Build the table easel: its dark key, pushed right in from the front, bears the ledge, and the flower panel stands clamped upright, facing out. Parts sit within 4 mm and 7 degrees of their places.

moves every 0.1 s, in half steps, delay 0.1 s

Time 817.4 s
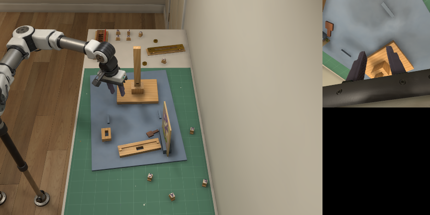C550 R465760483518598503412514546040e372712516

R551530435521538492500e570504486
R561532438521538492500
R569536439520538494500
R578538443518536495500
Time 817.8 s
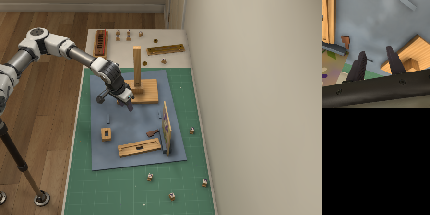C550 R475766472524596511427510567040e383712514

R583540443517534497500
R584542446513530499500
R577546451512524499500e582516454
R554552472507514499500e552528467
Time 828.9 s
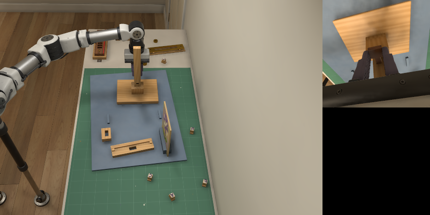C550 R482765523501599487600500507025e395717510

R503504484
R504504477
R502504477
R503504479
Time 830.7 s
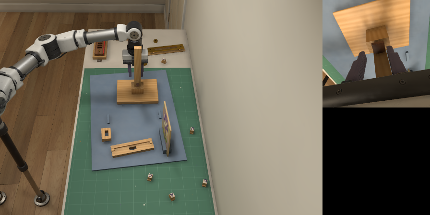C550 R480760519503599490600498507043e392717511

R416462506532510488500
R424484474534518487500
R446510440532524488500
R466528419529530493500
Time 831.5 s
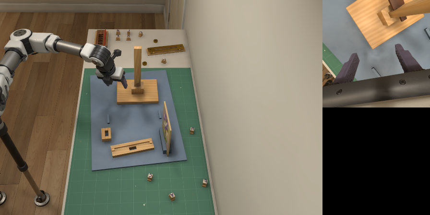C550 R461762495521594527593489466074e367717517

R511536398520542500500
R512532400518542499500
R513528398516544498500
R515526399514546498500
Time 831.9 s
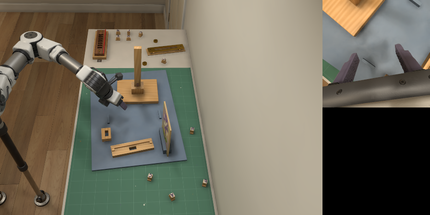C550 R464769474531590532578495438074e378718515

R514522401514546498500
R512518405512544497500
R511516402509544495500
R511514402508544493500
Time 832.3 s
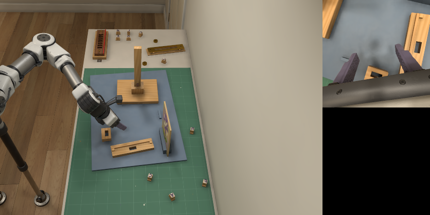C550 R467773454543586527554500416074e390718512

R511514404506544492500
R508518409502542490500
R512534440501528494500
R513548471500514496500
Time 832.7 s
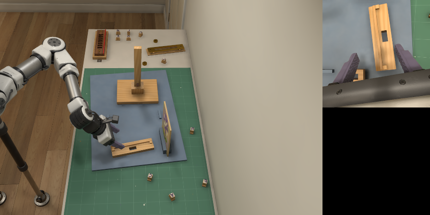C550 R468777437554582517530500405074e398719508

R511538490
hold
hold
hold
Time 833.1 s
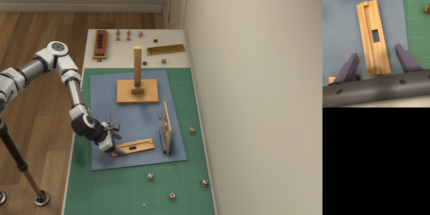C550 R470783435556582515526500404074e400723507

hold
R502516505
R504532506
R506534507
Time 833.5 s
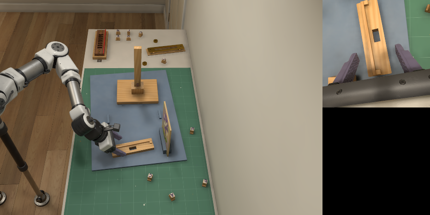C550 R470785435556582515527500404074e400723507

R505526502
R504522502
R504522502
R504514502
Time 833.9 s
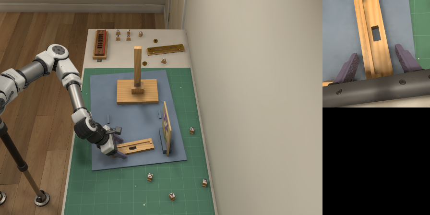C550 R472791436556582515527500404074e399727506

hold
hold
R500500500500502500460
R500500500500502500460
R500500500500500500460
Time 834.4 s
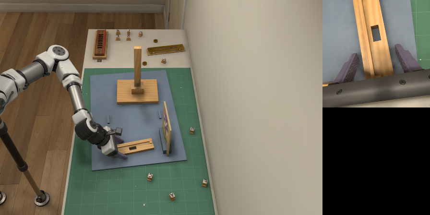C550 R472792436556582515526500403074e399727506

hold
R500500500500500500460
R500500500500500500460
R500500500500500500490
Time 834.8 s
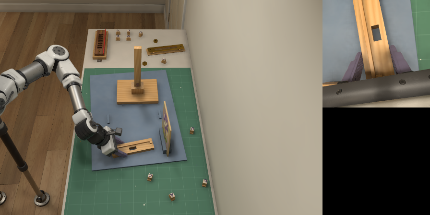C550 R472792436556582515526500403052e399727506

R500500500500500500490
R500500500498500499490
hold
R500500500500500500500
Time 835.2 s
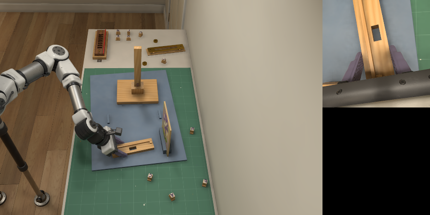C550 R472792436556582514526499403051e399727506

hold
hold
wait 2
R500474504500502500500
R501446512499504502500e489460515
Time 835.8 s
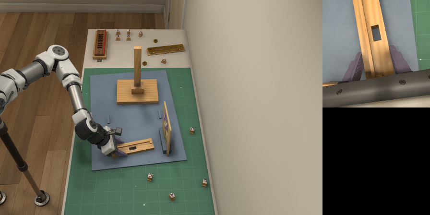C550 R472791436556582515526500403051e399726507

R504418526499508502500e473434525
R504404539499512502500
R503398547497514501500
R502398549497514501500
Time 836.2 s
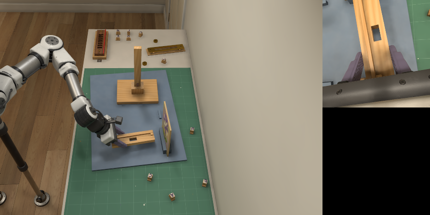C550 R472774442555583510519499402051e390712512

R504398550499514502500
R503398552499512502500
R500398553498510499500
R500398553498510499500
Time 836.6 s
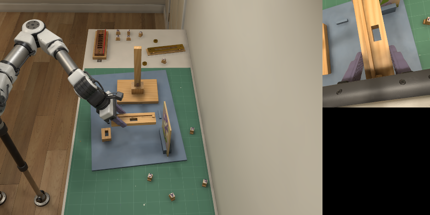C550 R473753453555584504510498401051e376699515

R500400553498510499500
R502400554500510500500
R499400555501508498500
R499400556499506497500
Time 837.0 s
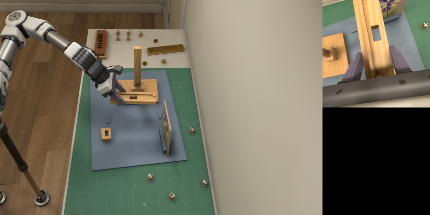C550 R473731464555584499502497400051e366691516

R498402558499506497500
R497404560500504496500
R495406564500502496500
R493410569501502494500
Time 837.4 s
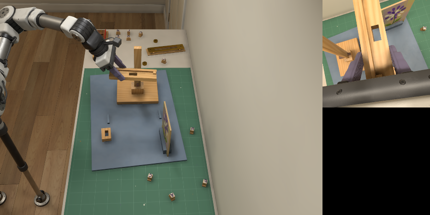C550 R472711476557582497499497400051e360688515

R492420580501500492500
R489436592504496491500
R487462602504492491500
R485488605504492491500
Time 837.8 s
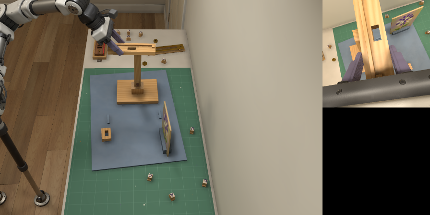C550 R470696491561579498499498400051e356687515

R493514583503492493500
R501528551502494495500
R504522521
hold
